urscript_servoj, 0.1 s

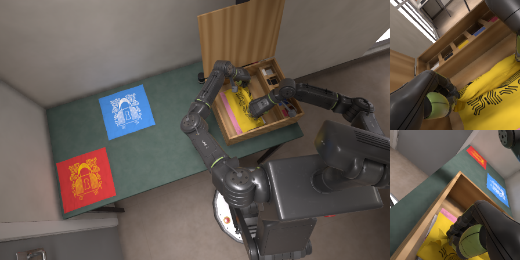R joints 56 24 -72 98 82 -66 -40, 384 29 90, 1 1 -100, -24 97 0, 0, tips 15 39 122, 21 46 124, 4 44 124, -13 47 121, -28 49 109. L joints 60 23 -63 65 86 -65 -49, 562 70 83, -1 1 -100, -20 98 1, 0, tips 16 -61 117, 21 -65 124, 4 -56 123, -12 -60 122, -28 -62 109. Torso joints 469. Base. Camera -19 338 1194, 32 -1 -95, -12 -99 -3
servoj([0.9695, 0.4251, -1.2552, 1.7155, 1.4295, -1.1551, -0.7054]) # right
rq_move(255) # right
set_thumb([0.015, 0.039, 0.122]) # right
set_index([0.021, 0.046, 0.124]) # right
set_middle([0.004, 0.044, 0.124]) # right
set_ring([-0.013, 0.047, 0.121]) # right
set_little([-0.028, 0.049, 0.109]) # right
servoj([1.0534, 0.4037, -1.0952, 1.1348, 1.5050, -1.1336, -0.8554]) # left
rq_move(255) # left
set_thumb([0.016, -0.061, 0.117]) # left
set_index([0.021, -0.065, 0.124]) # left
set_middle([0.004, -0.056, 0.123]) # left
set_ring([-0.012, -0.060, 0.122]) # left
set_little([-0.028, -0.062, 0.109]) # left
set_torso([0.469])
set_base([0.000, 0.000, 0.0000])

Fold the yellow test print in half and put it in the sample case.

servoj([0.9584, 0.3945, -1.2701, 1.6958, 1.4030, -1.1388, -0.6950]) # right
set_thumb([0.019, 0.064, 0.109]) # right
set_index([0.018, 0.028, 0.115]) # right
set_middle([0.005, 0.037, 0.120]) # right
servoj([1.0357, 0.4277, -1.0919, 1.1415, 1.5137, -1.1278, -0.8787]) # left
set_thumb([0.019, -0.075, 0.108]) # left
set_index([0.020, -0.050, 0.119]) # left
set_middle([0.005, -0.054, 0.121]) # left
set_ring([-0.012, -0.061, 0.122]) # left
set_base([0.000, 0.000, -0.0005])
